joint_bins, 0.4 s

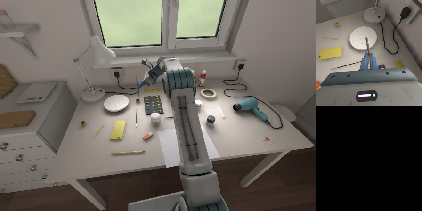R joints 1 52 -6 59 53 67 82, 769 104 902, 21 67 -71, 95 -30 0, 5. Torso joints 403. Base. Head -11 42. Camera 6 134 1420, 72 -14 -67, -20 -98 0

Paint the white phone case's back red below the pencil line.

124 83 116 191 105 121 116 1 128 128 128 128 128 128
